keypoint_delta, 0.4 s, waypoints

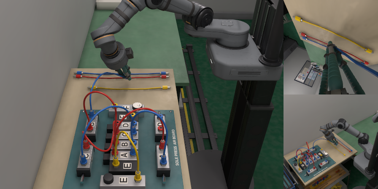R -59 788 1227, 26 85 47, -41 53 -74, 17. Base. Camera 853, 0 59 81, 100 -1 0

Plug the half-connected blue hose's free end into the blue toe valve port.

R549447387494528452501505479 B500500500
